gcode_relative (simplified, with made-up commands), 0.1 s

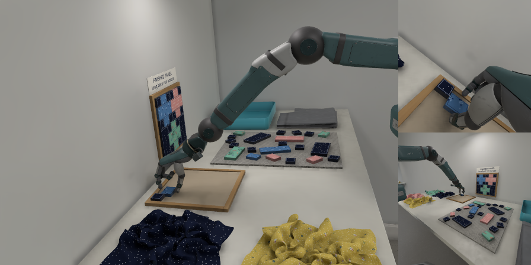R 805 -153 31, 20 4 -98, 92 -34 18, 26, tips 15 18 125, 15 76 126, 6 43 74. Base. Camera 685 837 518, 0 -95 -30, -99 3 -10

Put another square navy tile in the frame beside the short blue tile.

G91 G1 X0.9 Y-0.4 Z1.0 A-0.2 B-1.3 C0.0 S26.2
